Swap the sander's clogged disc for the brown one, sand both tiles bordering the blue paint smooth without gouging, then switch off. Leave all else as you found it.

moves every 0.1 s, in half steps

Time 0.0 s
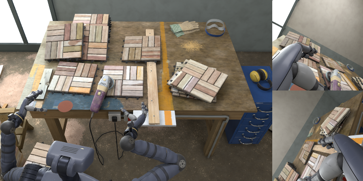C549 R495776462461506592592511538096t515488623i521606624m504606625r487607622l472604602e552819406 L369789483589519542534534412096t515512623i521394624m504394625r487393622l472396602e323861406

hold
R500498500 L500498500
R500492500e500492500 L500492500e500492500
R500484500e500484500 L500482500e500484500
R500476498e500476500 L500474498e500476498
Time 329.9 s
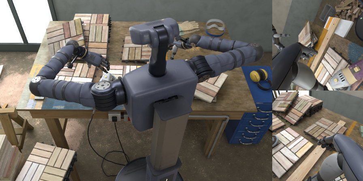C549 R547773563453587484468500595094t515492624i521601625m504601625r488602622l472601604e646718506 L443776533512593535405501531096t515510624i521398625m504396625r488396622l472397603e389728454

hold
hold
hold
hold
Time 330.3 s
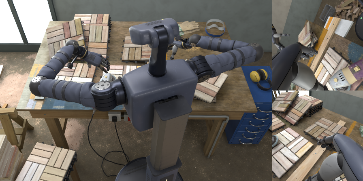C549 R547773563453587484468500595094t515492624i521601625m504601625r488602622l472601604e646718506 L443776534512593535405501531096t515510624i521398625m504396625r488396622l472397603e389728454

hold
hold
hold
hold
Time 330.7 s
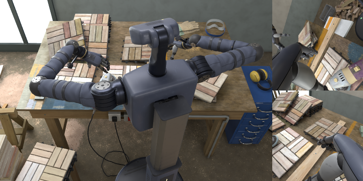C549 R547773563453587484468500595094t515492624i521601625m504601625r488602622l472601604e646718506 L443776534512593535405501531096t515510624i521398625m504396625r488396622l472397603e389728454

done
